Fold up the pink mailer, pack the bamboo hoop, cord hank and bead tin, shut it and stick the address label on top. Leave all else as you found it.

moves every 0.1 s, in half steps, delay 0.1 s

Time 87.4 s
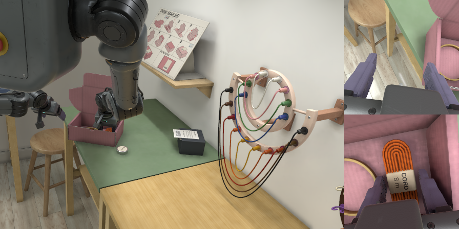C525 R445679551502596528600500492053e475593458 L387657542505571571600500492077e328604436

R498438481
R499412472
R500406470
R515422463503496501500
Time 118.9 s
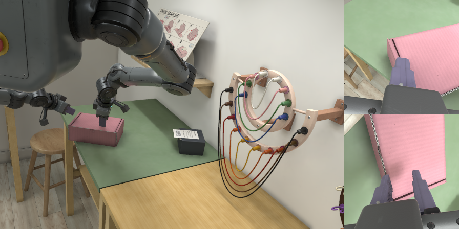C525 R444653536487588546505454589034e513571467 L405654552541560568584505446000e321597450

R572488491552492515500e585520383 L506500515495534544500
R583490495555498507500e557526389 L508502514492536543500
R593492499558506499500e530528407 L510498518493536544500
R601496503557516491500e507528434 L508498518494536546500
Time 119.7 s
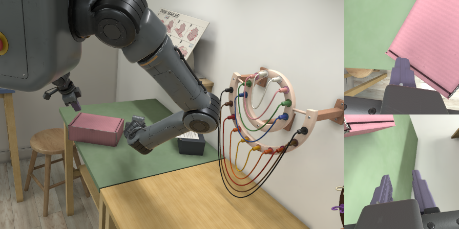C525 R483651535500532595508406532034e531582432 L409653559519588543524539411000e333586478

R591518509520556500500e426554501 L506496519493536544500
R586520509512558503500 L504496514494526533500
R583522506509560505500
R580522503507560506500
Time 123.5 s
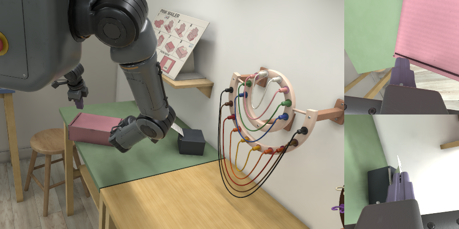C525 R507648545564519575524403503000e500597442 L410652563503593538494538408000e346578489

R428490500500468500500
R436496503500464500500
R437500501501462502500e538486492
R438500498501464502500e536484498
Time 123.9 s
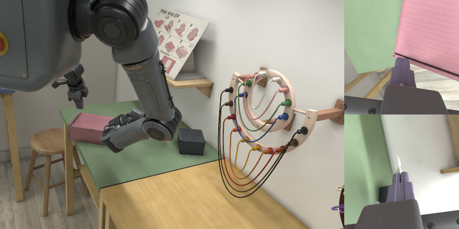C525 R490645545544519588523403509000e505596439 L410652563503593538494538408000e346578489

R439500500500464500500
R437500501500464500500
R436498499500464500500
R438500496500464500500
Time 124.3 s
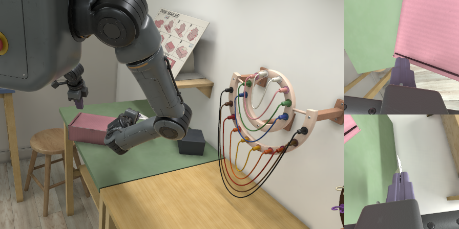C525 R477645545519519596520403515000e513593438 L410652562503593538494538408000e346578489

R439500495500464500500
R438500496501464502500
R438500496500464500500
R437500494498464501500e517478519 L500500500
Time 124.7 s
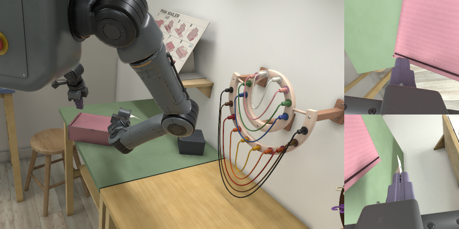C525 R463645544492519598516403520000e517590439 L410652562503593538494538408000e346578489

R437498494498464501500e515478524
R439498494500464500500
R438500492500464500500
R438500492500464500500
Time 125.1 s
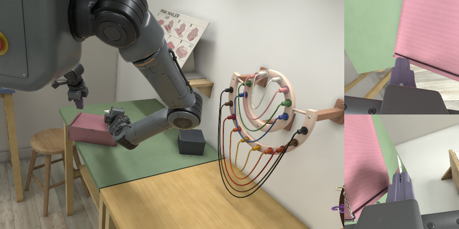C525 R449645543466519592510403524000e520586443 L410652563503593538494538408000e346578489

R440502493501464502500
R447514494498468501500
R457526496498472501500
R473520498500484500500
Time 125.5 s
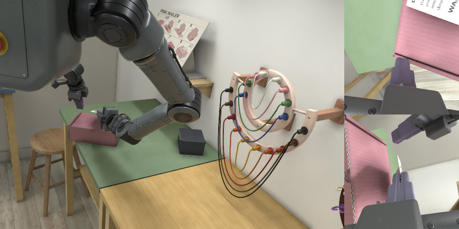C525 R436646541443519580504403526000e519584448 L410652562503593538494538408000e346578489

hold
hold
hold
R499512498 L518502501
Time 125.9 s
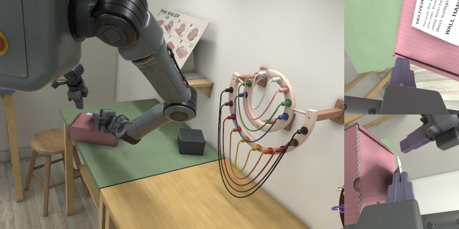C525 R432649541438519576502403526000e516584450 L410652562503593538494538408000e346578489

R498524496 L537504500
R500528496 L558504499
R503530497 L569504499
R500530496 L576506500500498500500
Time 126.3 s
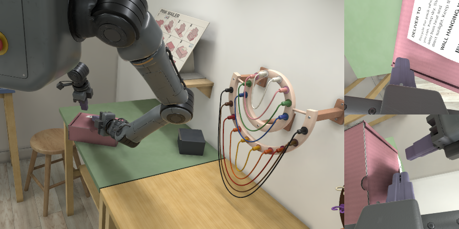C525 R432653540438519576502403526000e514586449 L417653562503593537494537407000e353577490

R500526496 L572510500
R501516497 L552526500
R500504500 L528544499
L511540500
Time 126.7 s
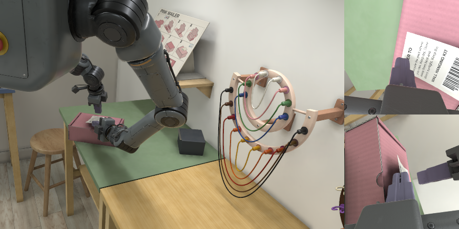C525 R432658540438519576502403526000e510589448 L432656562502593537495537407000e368575490

L504524500
L500510500
hold
hold
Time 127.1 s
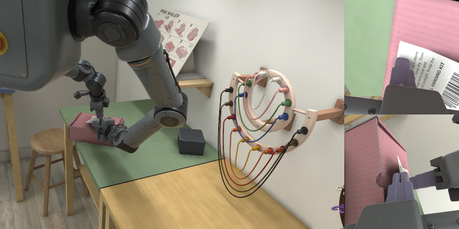C525 R432658540438519576502403526000e510589448 L433662562502593537495538407000e372574489

hold
R499500498500498500512
hold
hold
hold
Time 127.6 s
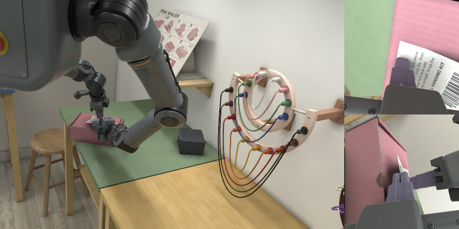C525 R432658540438519576502403526000e510589449 L433662562502593538495538407000e372574489

hold
hold
R501500493
R503492471
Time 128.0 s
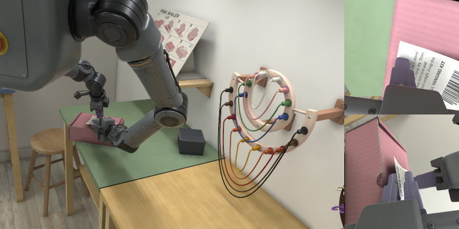C525 R432658540437519575502403526012e510589449 L433662562502593538495538407000e372574489

R509484444e542488480
R529480431498500501500e560478472 L499508498
R552476432496500502500e571470463
R562474432496500500500e574464460
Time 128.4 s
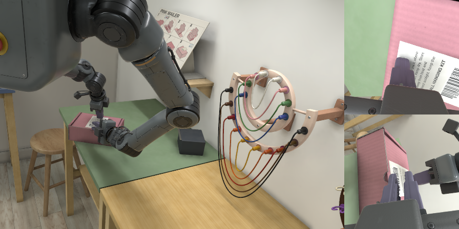C525 R436654528437520575502404527012e519586444 L433662562502593538495538408000e372574489

R565474433496500500500e569460458
R565474433496500502500e563458458
R560476437496500502500
R536486463
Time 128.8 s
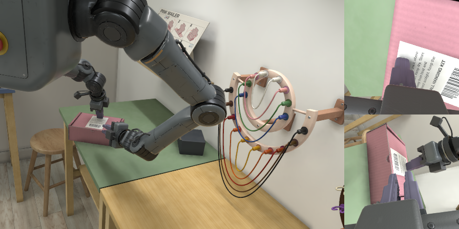C525 R450649513438523575502405531012e534577435 L433662562502593538495538408000e372574489

R511496489
hold
R500500500
R502500499500500500538 L499506498
L500492496
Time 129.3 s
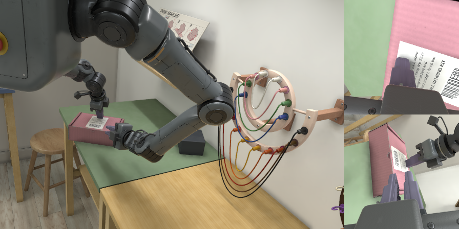C525 R453647510437523575502405531012e538574431 L433662562502593538495538408000e372574489

R500500500 L499478487
L497480467
L495494448
L497510458
